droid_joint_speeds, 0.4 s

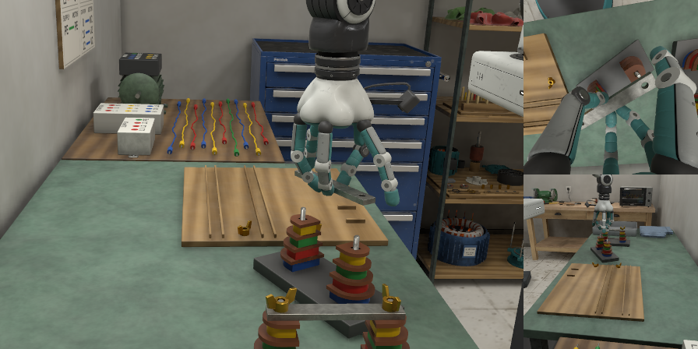R joints -29 30 111 1 41 0, 490 239 172, -3 -1 -100, 88 48 -3, 19, tips 0 -19 146, 89 -29 145, 10 13 145, -9 14 146, -89 -29 145. Torso joints 763. Base. Camera 671 1071 451, -9 -95 -31, -100 9 4

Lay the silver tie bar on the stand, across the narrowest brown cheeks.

[-0.02, 0.04, -0.03, 0.00, -0.02, 0.00, 0.98, 0.000, 0.000, 0.000, 0.000, 0.000, 0.000, 0.000, 0.000, 0.000, 0.000, 0.000, 0.000, 0.000, 0.000, 0.000, 0.000, 0.000, 0.000, 0.000]
